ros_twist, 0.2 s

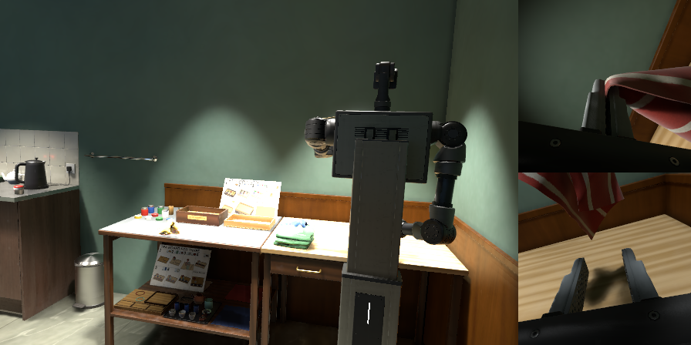R 457 -80 991, 100 -4 -7, -4 -100 0, 38. L 625 -44 1333, 98 -4 -20, -20 -6 -98, 2. Base. Camera -1503 40 1423, 95 29 -12, 29 -96 3

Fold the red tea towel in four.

right_twist: {linear: {x: 0.000, y: 0.000, z: 0.000}, angular: {x: 0.00, y: 0.00, z: 0.00}}
right_gripper: {position: 0.038}
left_twist: {linear: {x: 0.000, y: 0.000, z: 0.000}, angular: {x: 0.00, y: 0.00, z: 0.00}}
left_gripper: {position: 0.004}
cmd_vel: {linear: {x: 0.000, y: 0.000}, angular: {z: 0.00}}
